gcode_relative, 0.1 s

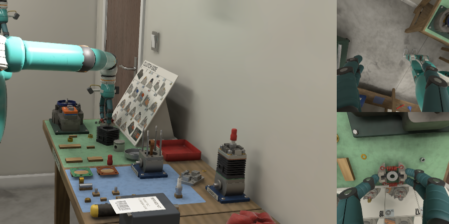R 580 -20 43, 2 1 -100, 35 94 2, 56, tips 0 -39 145, 12 35 146, -12 35 147. L 309 407 303, 0 0 -100, 0 -100 0, 126, tips 0 75 145, 12 -74 147, -12 -74 147. Base. Camera -516 -1712 544, 63 75 -22, 77 -63 6

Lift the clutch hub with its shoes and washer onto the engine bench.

T1 G91 G1 X-0.3 Y0.3 Z-3.0 A0.0 B0.0 C0.0 S41.4
